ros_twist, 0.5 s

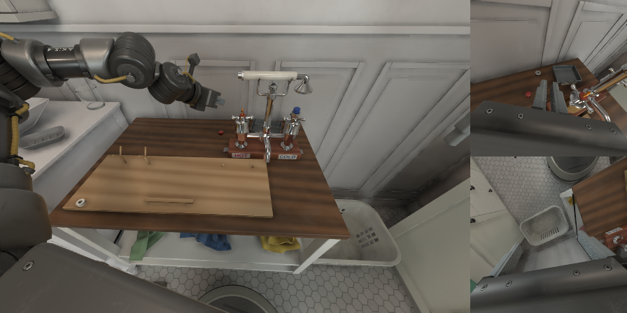R 472 -360 271, 0 0 -100, 0 100 0, 110. L 641 226 197, 79 -30 -53, -35 -94 1, 10. Base. Head 16 44. Camera 129 22 459, 69 20 -70, 28 -96 0

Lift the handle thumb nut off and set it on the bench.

right_twist: {linear: {x: 0.000, y: 0.000, z: 0.000}, angular: {x: 0.00, y: 0.00, z: 0.00}}
right_gripper: {position: 0.110}
left_twist: {linear: {x: 0.189, y: -0.023, z: -0.026}, angular: {x: 0.03, y: 0.03, z: -0.25}}
left_gripper: {position: 0.040}
cmd_vel: {linear: {x: 0.000, y: 0.000}, angular: {z: 0.000}}
head: {pan: 0.00, tilt: 0.00}
